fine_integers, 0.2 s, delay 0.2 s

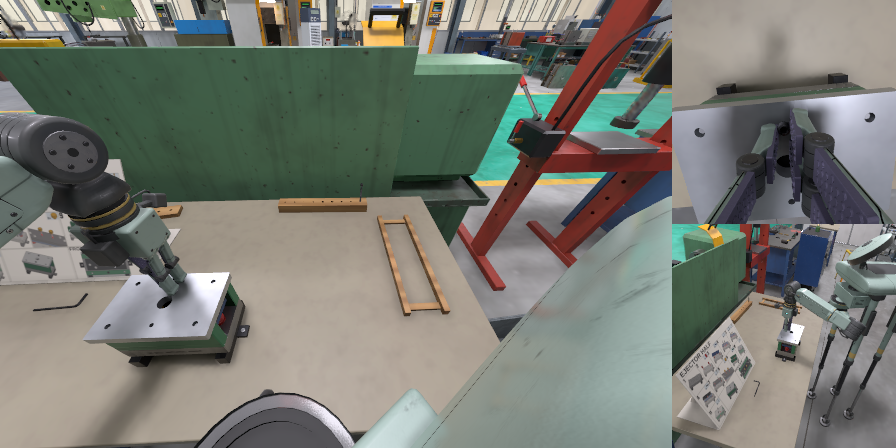R 589 69 156, -1 -1 -100, -62 -78 1, 9. Base. Camera 224 -47 504, 61 -42 -67, -57 -82 0
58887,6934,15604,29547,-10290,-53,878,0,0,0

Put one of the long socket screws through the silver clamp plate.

59423,7222,15597,21858,-22491,-129,619,5,4,1
